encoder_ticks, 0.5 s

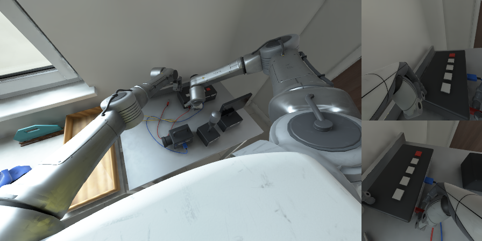R joints 66 60 -96 100 -130 58 -1, 580 -278 41, 45 43 -78, -3 -87 -50, 1, tips 18 40 122, 19 66 124, 7 48 68, -11 47 60. L joints 75 -12 -67 25 85 -37 -1, 700 -267 87, -17 -22 -96, -68 73 -4, 0, tips 23 -48 87, 19 -50 133, 7 -47 80, -11 -43 72. Torso joints 811. Base. Head -23 58. Camera 115 -27 695, 49 -20 -85, -38 -92 0
2797,2731,954,3190,574,2706,2035,1,18,40,122,19,66,124,7,48,68,-11,47,60,2897,1910,1281,2337,3015,1631,2034,0,23,-48,87,19,-50,133,7,-47,80,-11,-43,72,811,0,0,2048,1791,2706

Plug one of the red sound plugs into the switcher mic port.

2823,2775,942,3246,583,2716,2044,13,16,30,122,17,71,124,7,46,78,-11,43,69,2927,1967,1160,2444,3072,1651,2137,0,23,-49,87,18,-57,136,7,-47,80,-11,-43,72,811,0,0,2048,1792,2706
